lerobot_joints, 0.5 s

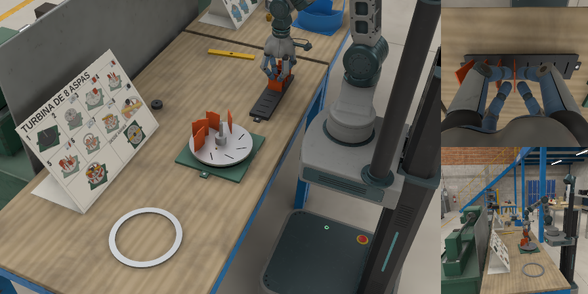R joints 85 -78 4 129 0 48 -51, 362 -197 86, -1 0 -100, 71 70 0, 22, tips 0 -21 157, 20 0 157, 0 20 157, -20 0 157. Torso joints 594. Base. Camera -61 1186 1070, 31 -66 -68, -91 -42 -1
{"j1.pos": 84.5, "j2.pos": -77.9, "j3.pos": 3.8, "j4.pos": 128.8, "j5.pos": -0.3, "j6.pos": 47.7, "j7.pos": -51.1, "grip.pos": 13, "thumb_x.pos": 0.0, "thumb_y.pos": -20.5, "thumb_z.pos": 157.0, "index_x.pos": 20.1, "index_y.pos": 0.0, "index_z.pos": 157.5, "middle_x.pos": 0.0, "middle_y.pos": 20.1, "middle_z.pos": 157.1, "ring_x.pos": -20.5, "ring_y.pos": 0.0, "ring_z.pos": 157.1, "t1.pos": 594.4, "forward.pos": 0.0, "left.pos": 0.0, "turn_left.pos": 0.0}

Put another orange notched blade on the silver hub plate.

{"j1.pos": 84.4, "j2.pos": -78.1, "j3.pos": 4.1, "j4.pos": 129.4, "j5.pos": -0.1, "j6.pos": 46.6, "j7.pos": -51.1, "grip.pos": 10, "thumb_x.pos": 0.0, "thumb_y.pos": -16.5, "thumb_z.pos": 157.0, "index_x.pos": 15.1, "index_y.pos": 0.0, "index_z.pos": 157.5, "middle_x.pos": 0.0, "middle_y.pos": 16.1, "middle_z.pos": 157.1, "ring_x.pos": -16.5, "ring_y.pos": 0.0, "ring_z.pos": 157.1, "t1.pos": 594.4, "forward.pos": 0.1, "left.pos": 0.0, "turn_left.pos": 0.0}
